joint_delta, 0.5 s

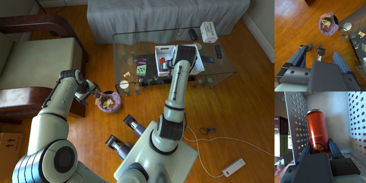R joints 62 36 -4 93 70 19 -84, 181 -651 484, 33 -22 -92, -70 -71 -8, 56. L joints -45 34 -12 83 -19 65 41, 359 -55 724, 0 0 -100, 0 -100 0, 94. Torso joints 87. Camera 18 -45 1339, 23 -30 -93, -79 -62 0

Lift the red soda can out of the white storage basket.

R429379402538364574661498
